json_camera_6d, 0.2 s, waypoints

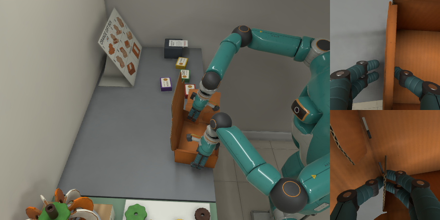R 125 28 1258, -23 60 76, -40 66 -64, 0, tips 0 -8 144, 12 7 146, -12 5 146. L 124 198 1097, -27 66 70, 20 -67 72, 20, tips 0 20 144, 12 -18 146, -12 -18 145. Base. Camera 920, 0 -74 -67
{"right": {"position": [0.125, 0.028, 1.258], "rotation": [0.887, 0.453, -0.090, -0.399, 0.656, -0.640], "gripper": 0.000, "thumb": [0.000, -0.008, 0.144], "index": [0.012, 0.007, 0.146], "middle": [-0.012, 0.005, 0.146]}, "left": {"position": [0.124, 0.198, 1.097], "rotation": [-0.941, -0.334, -0.053, 0.197, -0.670, 0.716], "gripper": 0.020, "thumb": [0.000, 0.020, 0.144], "index": [0.012, -0.018, 0.146], "middle": [-0.012, -0.018, 0.145]}, "base": [0.000, 0.000, 0.000]}

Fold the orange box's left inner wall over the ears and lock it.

{"right": {"position": [0.126, 0.032, 1.260], "rotation": [0.892, 0.442, -0.095, -0.395, 0.659, -0.640], "gripper": 0.000, "thumb": [0.000, 0.021, 0.126], "index": [0.012, -0.024, 0.125], "middle": [-0.012, -0.010, 0.140]}, "left": {"position": [0.122, 0.170, 1.072], "rotation": [-0.941, -0.334, -0.054, 0.197, -0.670, 0.716], "gripper": 0.026, "thumb": [0.000, 0.022, 0.145], "index": [0.012, -0.021, 0.146], "middle": [-0.012, -0.021, 0.146]}, "base": [0.000, 0.000, 0.000]}
